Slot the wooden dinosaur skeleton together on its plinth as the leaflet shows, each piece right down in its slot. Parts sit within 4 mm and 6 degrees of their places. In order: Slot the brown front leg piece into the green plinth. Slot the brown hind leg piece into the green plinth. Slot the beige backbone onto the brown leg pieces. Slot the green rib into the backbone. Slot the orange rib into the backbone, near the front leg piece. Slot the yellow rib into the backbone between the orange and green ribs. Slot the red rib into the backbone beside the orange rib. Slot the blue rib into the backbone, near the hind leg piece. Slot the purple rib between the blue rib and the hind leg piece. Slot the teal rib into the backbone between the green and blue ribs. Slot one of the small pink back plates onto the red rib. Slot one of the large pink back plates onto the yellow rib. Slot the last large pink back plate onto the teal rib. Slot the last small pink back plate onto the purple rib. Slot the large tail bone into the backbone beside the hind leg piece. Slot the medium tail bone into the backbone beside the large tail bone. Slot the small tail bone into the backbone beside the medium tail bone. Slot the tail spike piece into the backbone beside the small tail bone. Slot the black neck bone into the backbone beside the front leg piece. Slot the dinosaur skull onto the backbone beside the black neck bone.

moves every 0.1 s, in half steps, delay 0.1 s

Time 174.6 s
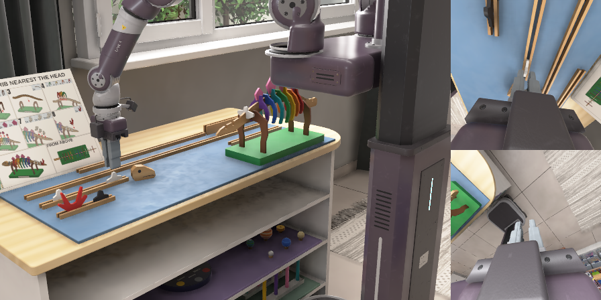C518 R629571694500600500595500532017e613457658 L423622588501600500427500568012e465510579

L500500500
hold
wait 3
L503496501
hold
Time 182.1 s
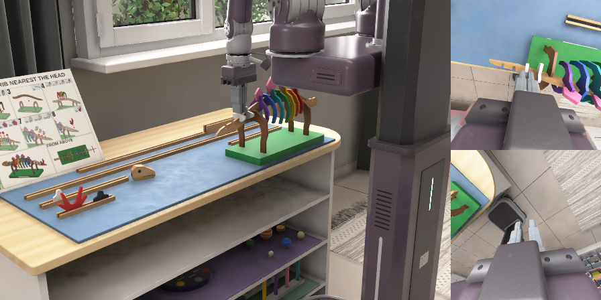C518 R629571694500600500595500532017e613457658 L506597630499600501568500573005e516474610

hold
hold
L499500498
L499504498
L499506498
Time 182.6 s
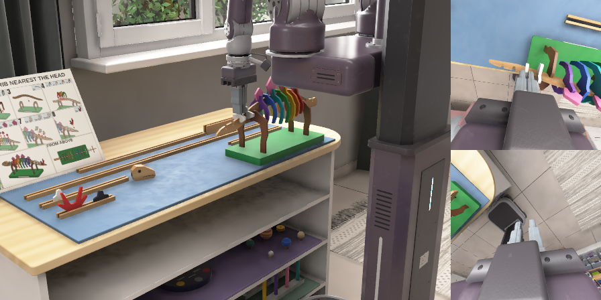C518 R629571694500600500595500532017e613457658 L506597630499600501568500573005e515474611

L499506498
hold
hold
L502500499
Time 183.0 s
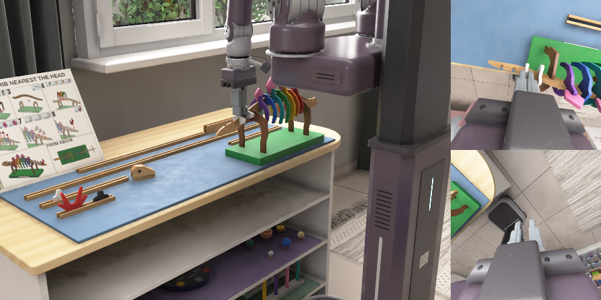C518 R629571694500600500595500532017e613457658 L506599630499600501568500573005e515475611

hold
L499500498
hold
L499498498500500500514
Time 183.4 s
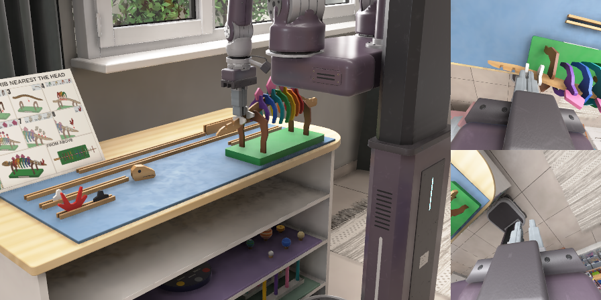C518 R629571694500600500595500532017e613457658 L506599630499600501568500573005e515475612

L499498498500500500507
hold
hold
hold
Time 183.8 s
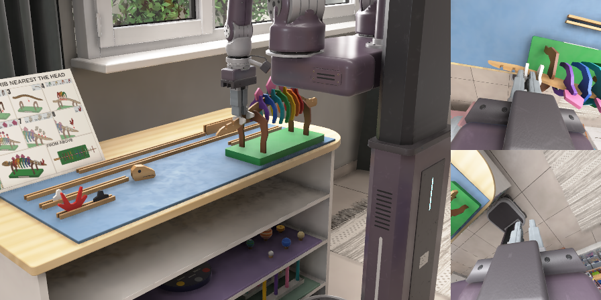C518 R629571694500600500595500532017e613457658 L506599630499600501568500573012e515475611

hold
L501488497
L501466497
L490452492500498500500
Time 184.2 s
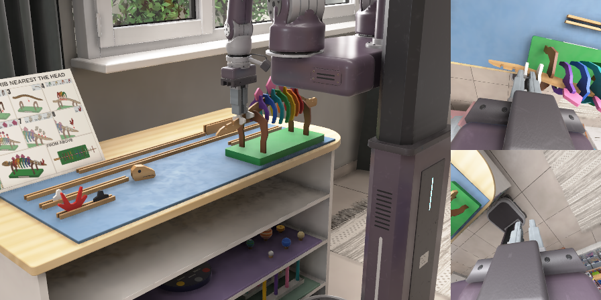C518 R629571694500600500595500532017e613457658 L506597630499600501568500573012e515474611

L474450480502490499500
L449458465502478499500
L421474447502468499500
L404490434501460497500
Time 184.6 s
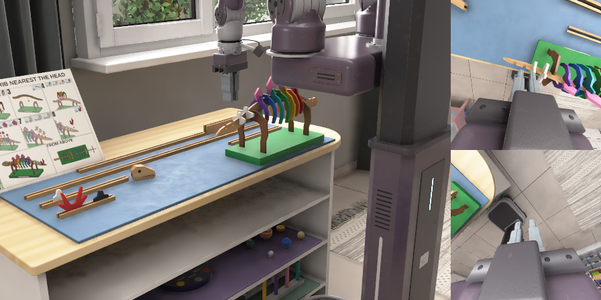C518 R629571694500600500595500532017e613457658 L498587625500600503559498580012e514466603

L395502430501456497500
L393512431502456499500
L397518429503456501500
L396522427503456501500
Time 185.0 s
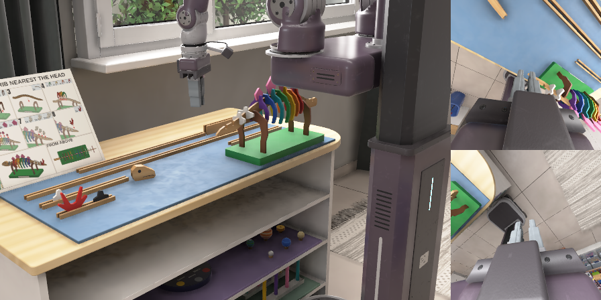C518 R629571694500600500595500532017e613457658 L475588610502600505530494595012e500467592

L396524427501456502500
L395528430501456502500
L395530430501456502500
L397534429502458503500
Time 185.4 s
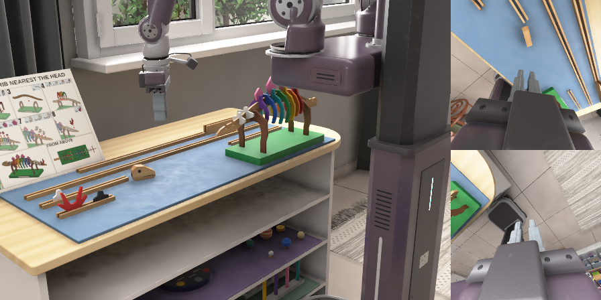C518 R629571694500600500595500532017e613457658 L452593595500600508498492600012e486474582

L398536431502458503500
L398536431502456503500
L398538431502458503500
L401542431502458503500
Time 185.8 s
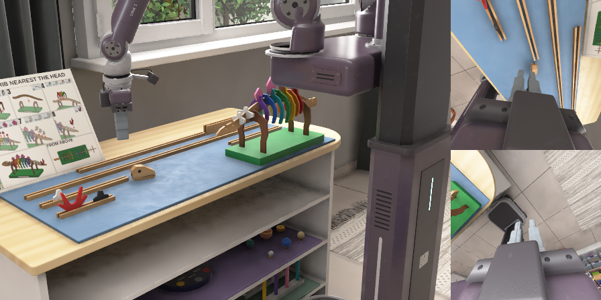C518 R629571694500600500595500532017e613457658 L430601580497599510466490593012e473486572

L402546433502458503500
L405550435502460503500
L410552440503462505500
L425550449501468506500
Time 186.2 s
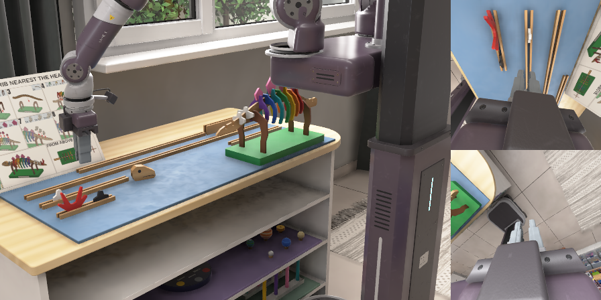C518 R629571693500600500595500532017e613457658 L408611566494599511440488579012e464505563

L444546461500476504500
L463538473500484504500
L483528487
L494516494499496503500
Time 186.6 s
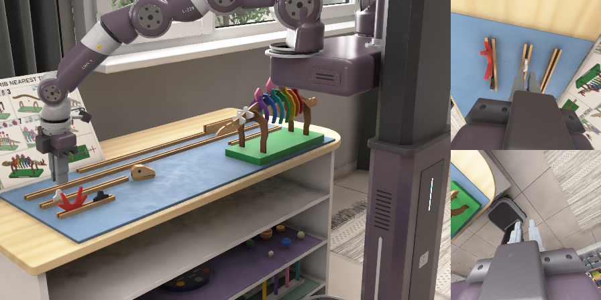C518 R629571693500600500595500532017e613457658 L397621559490599510428486568012e460524558

hold
L502500499
hold
hold
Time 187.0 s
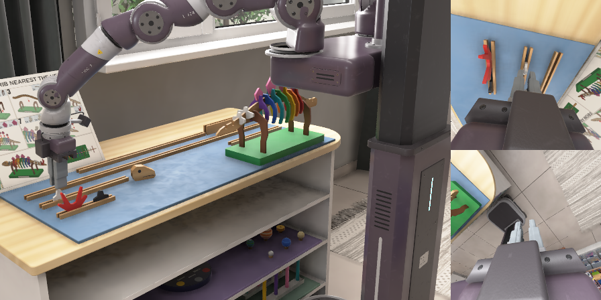C518 R629571693500600500595500532017e613457658 L397622558489599510427485567012e460527557

L500498500
hold
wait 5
L503496501
hold
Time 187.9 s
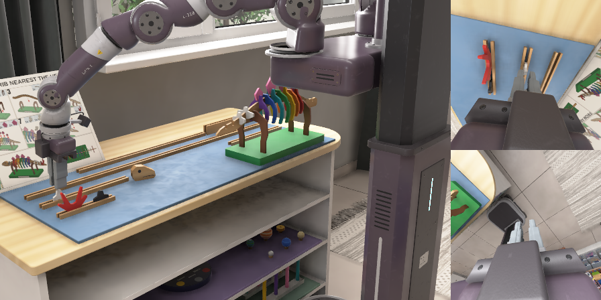C518 R629571693500600500595500532017e613457658 L397622558489599510427485567012e460527557

hold
hold
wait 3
L503498501500500500512
hold
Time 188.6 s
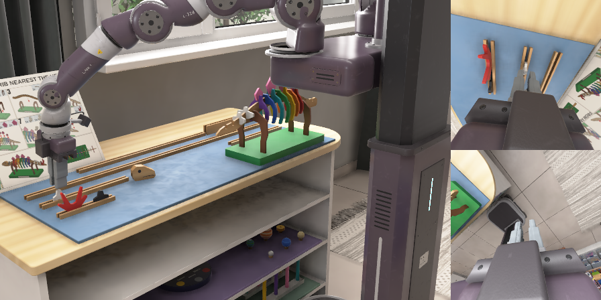C518 R629571693500600500595500532017e613457658 L397622558489599510427485567013e460527557

hold
hold
L502506499498502501500
L501520497
L501524497498500501500
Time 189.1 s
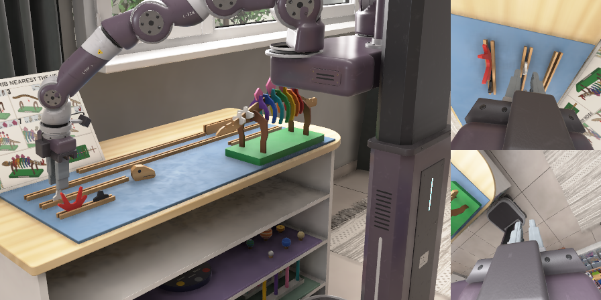C518 R629571693500600500595500532017e613457658 L397623558489599510428486568024e460528558

L501520497
L502512499
hold
hold
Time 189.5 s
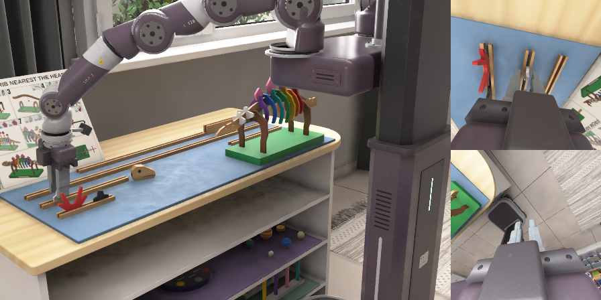C518 R629571693500600500595500532017e613457658 L397628558489599509428486568024e461533558

hold
hold
L502498499500500500476
hold
hold
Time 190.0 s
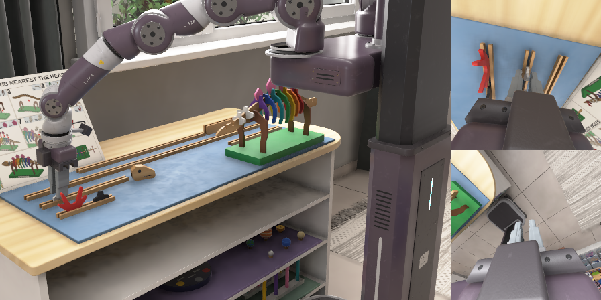C518 R629571693500600500595500532017e613457658 L397628558489599509428486568006e461533558

L503498501
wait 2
L505478501500502500500
L510456505500504500500
L531438521500514500500
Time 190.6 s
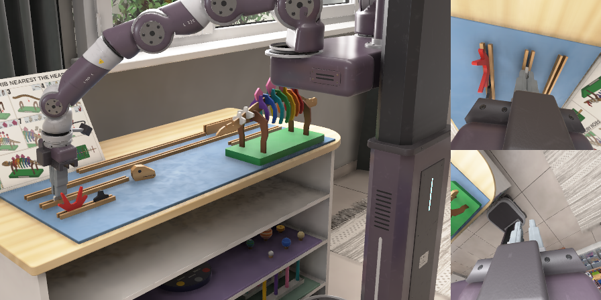C518 R629571693500600500595500532017e613457658 L397627558489599508428486568005e461531558

L560438538499524498500
L582438551498534497500
L597442561497540495500
L605448566497542495500
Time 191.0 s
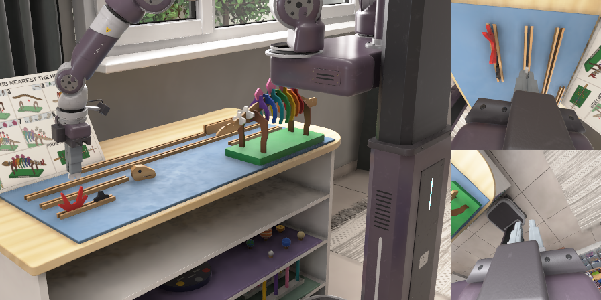C518 R629571693500600500595500532017e613457658 L408614565490599509441487579005e463509562

L606454564497544495500
L606458564497546495500
L607462566497546495500
L607464566497544495500
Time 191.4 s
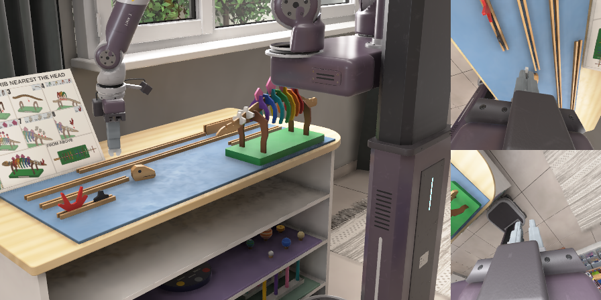C518 R629571694500600500595500532017e613457658 L430604580495600508470491595005e472490571

L607466566497544495500
L607468566498546497500
L607470566498546497500
L607472566496546498500
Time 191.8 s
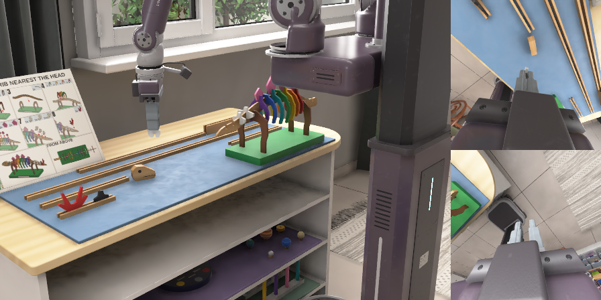C518 R629571694500600500595500532017e613457658 L454597595499600506503494600005e484478582

L607476566497546499500e570468547
L609478565497546499500e571474544
L607482566496548498500e567478546
L604488564496546498500e564488545
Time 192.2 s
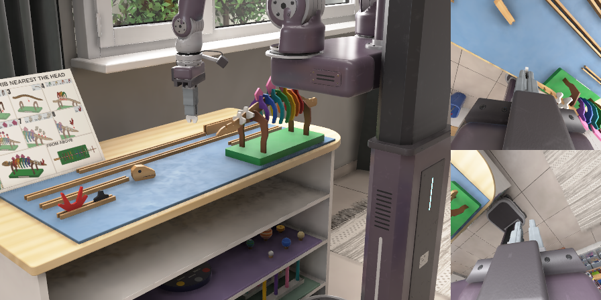C518 R629571694500600500595500532017e613457658 L477591609499600503537498593005e499470592

L595498557499540498500
L577508547499534498500
L557516536499526498500
L533520520501514497500
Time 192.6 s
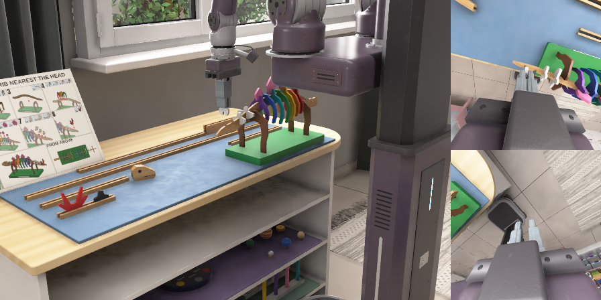C518 R629571694500600500595500532017e613457658 L497591622499600500564501577005e512469602

L513520506
L503512501
hold
hold
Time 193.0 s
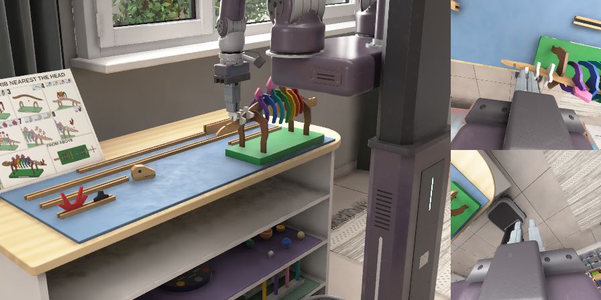C518 R629571694500600500595500532017e613457658 L502595625500600500568500573005e513472606

hold
hold
L499500498
L498500497
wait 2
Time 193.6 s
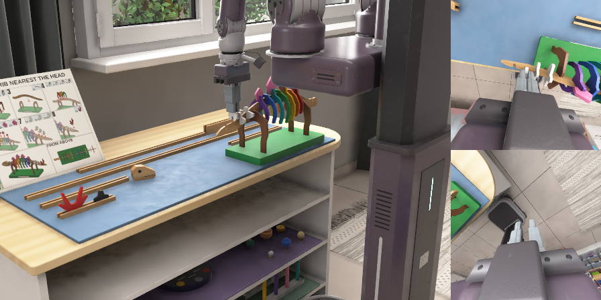C518 R629571694500600500595500532017e613457658 L502595625500600500568500573005e513472606

hold
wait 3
L499500498501500502500
L497504499502502503500
L497506499
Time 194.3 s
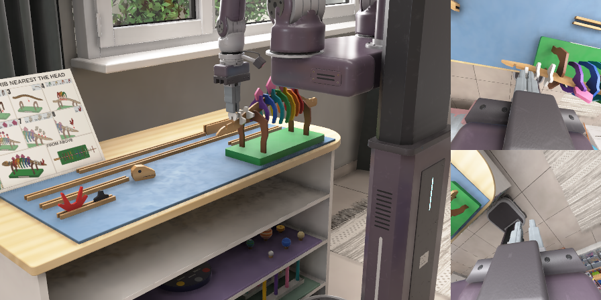C518 R629571694500600500595500532017e613457658 L502595625500600500568500573005e513472606

L499506498
L499508498
L499508498
L501508497
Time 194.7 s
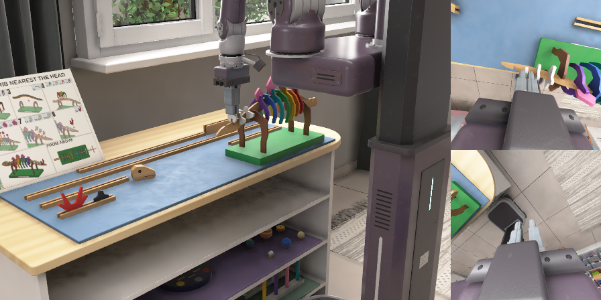C518 R629571694500600500595500532017e613457658 L501597625499600501569500572005e513474607

L501508497
L500508500
L500506500
L499504498
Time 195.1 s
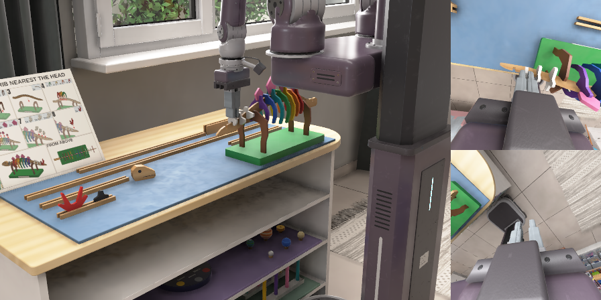C518 R629571694500600500595500532017e613457658 L501599625499600501569500573005e512475608

hold
hold
hold
L499502498
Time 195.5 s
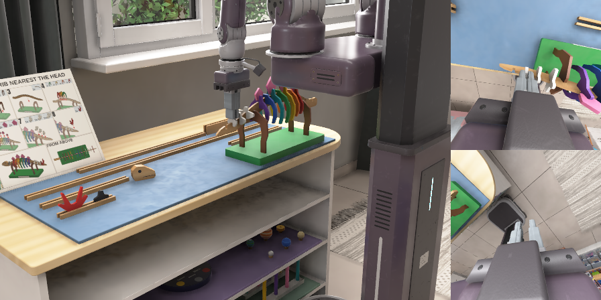C518 R629571694500600500595500532017e613457658 L501600625499600501569500572005e512476608

L499504498
L501506497
L502506499
L500504500
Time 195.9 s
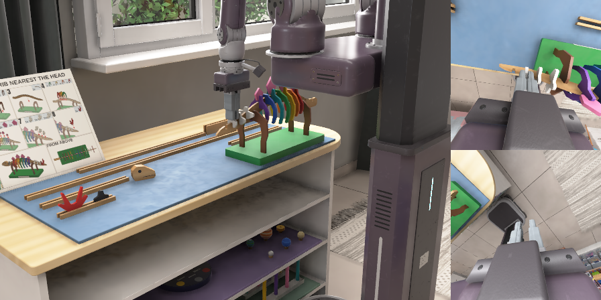C518 R629571694500600500595500532017e613457658 L501601625499600501569500573005e511477608

L499502498
hold
hold
L499498498502500499514
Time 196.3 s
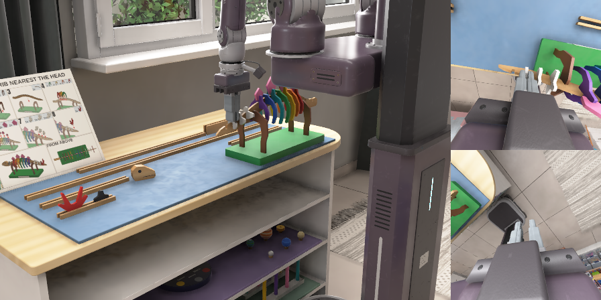C518 R629571694500600500595500532017e613457658 L501601625499600501569500572005e511477609

L499498498502500499507
hold
hold
hold
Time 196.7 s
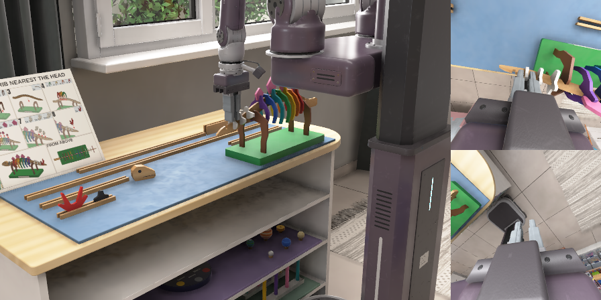C518 R629571694500600500595500532017e613457658 L501601625499600501569500573012e511477609

hold
L501496497
L501478497
L497460495500498500500
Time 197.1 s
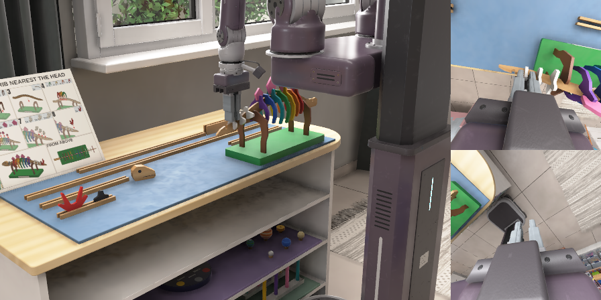C518 R629571694500600500595500532017e613457658 L501601625499600501569500573012e511477609

L481452484500490500500
L463452466500482500500
L439462445500472500500
L420476429498462501500
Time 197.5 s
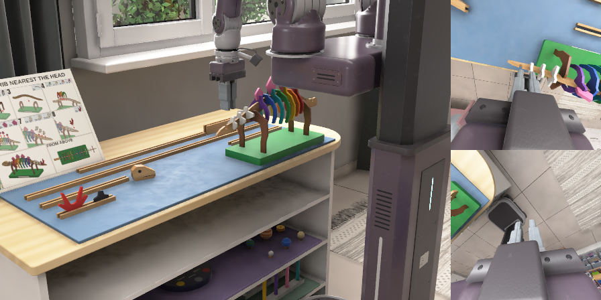C518 R629571694500600500595500532017e613457658 L497591622499600502564499577012e511469601

L411490418497458499500
L408500417498456501500
L408506417498456501500
L407510416498456501500
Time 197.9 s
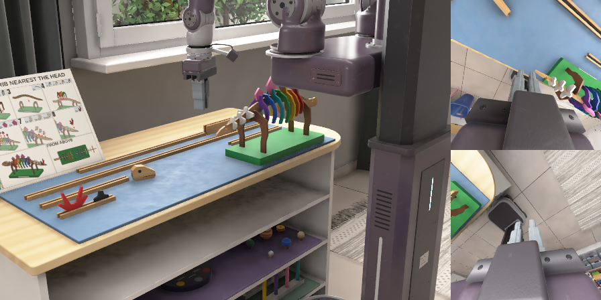C518 R629571694500600500595500532017e613457658 L479588605499600502537499593012e501467589

L407514416498456501500
L410516416497458502500
L410518416497458502500
L408522417498456501500
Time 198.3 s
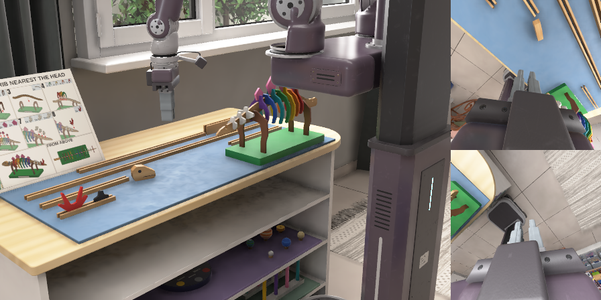C518 R629571694500600500595500532017e613457658 L459591587500600501506499600012e489472578

L408526417498456501500
L411526418497458502500
L411528418497458502500
L411532418499458503500
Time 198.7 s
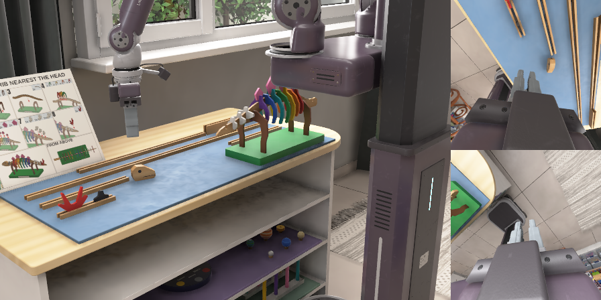C518 R629571694500600500595500532017e613457658 L439596570500600501474499596012e477481567

L412536420499458503500
L414538423498458501500
L422540428498462501500
L430542434498466504500
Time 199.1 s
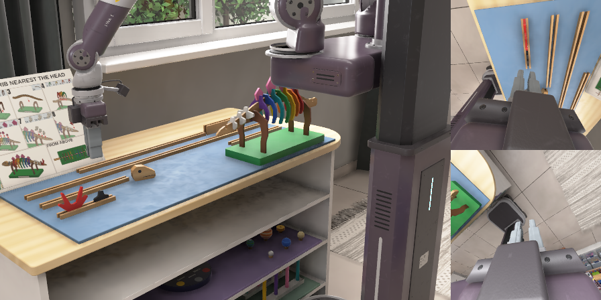C518 R629571693500600500595500532017e613457658 L419604552501600501445500583012e467497557

L444542450498472504500
L461540463499480503500
L478530478499488503500
L489520490
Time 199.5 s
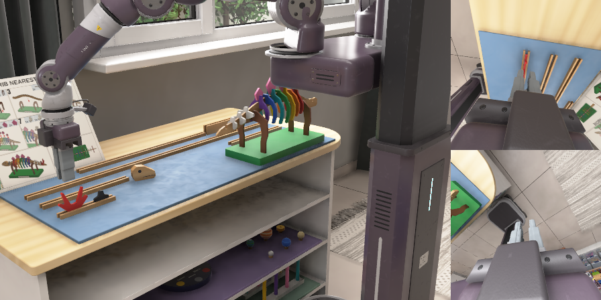C518 R629571693500600500595500532017e613457658 L407613541500600501429500570012e462515551

L498510497
L502504499
hold
hold
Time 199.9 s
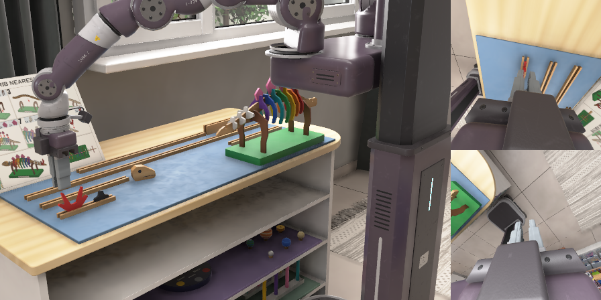C518 R629571693500600500595500532017e613457658 L405616540500600500427500569012e462519550

hold
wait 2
L503496501
hold
hold
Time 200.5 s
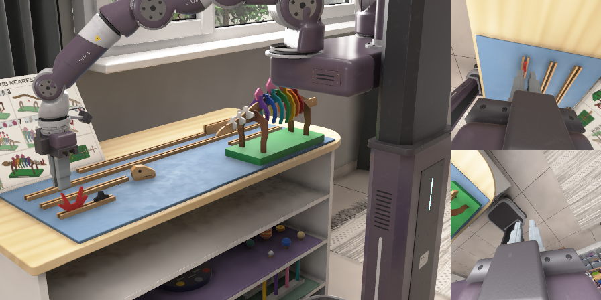C518 R629571693500600500595500532017e613457658 L405616540499600500427499569012e462519550

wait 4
L501498502500500500504
hold
hold
hold
L503502498
